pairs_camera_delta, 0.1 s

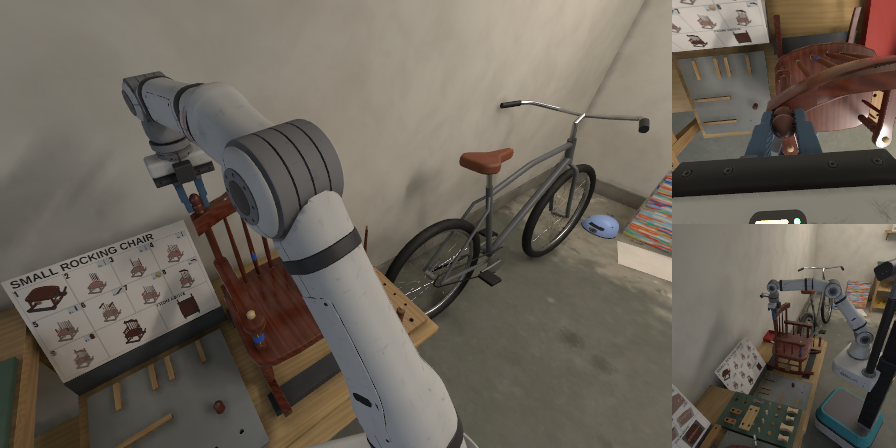R -304 -45 650, 3 76 65, 82 -39 42, 24. Base. Camera 907, 0 -77 -64

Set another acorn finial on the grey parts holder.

position x=+6 y=-3 z=+3 rotation rx=-1.0 ry=-1.0 rz=+1.1 grip=-24 | base forward=+0 left=+0 turn_left=+0.0
